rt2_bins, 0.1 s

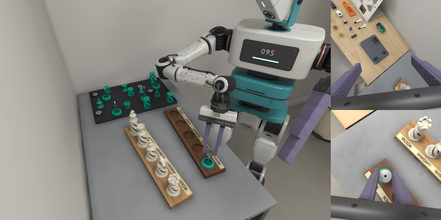R 495 -58 906, 37 8 -93, 19 -98 -1, 32. L 701 186 1220, 55 -14 -82, 38 -84 40, 128. Camera 1008 80 1506, -65 -44 -62, -55 84 -1

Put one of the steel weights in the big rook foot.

0 128 128 126 127 127 128 253 128 128 128 128 128 128 0
